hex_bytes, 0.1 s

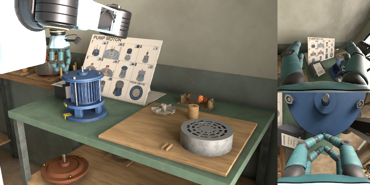R -311 285 1160, 1 100 0, -20 0 -98, 0, tips 18 -7 130, 19 7 130, -19 6 130, -19 -6 130. L -516 68 1336, 93 7 35, 36 -31 -88, 112, tips 19 66 131, 19 -66 131, -19 -66 131, -19 66 131. Base. Camera 472, 0 32 95, 100 1 0

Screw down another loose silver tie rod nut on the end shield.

7F87EF7FE8027FE931FFF8008008008007F27F58007F17F380081A7F3800800800800800800000800800800800800800800800800800800800800800800
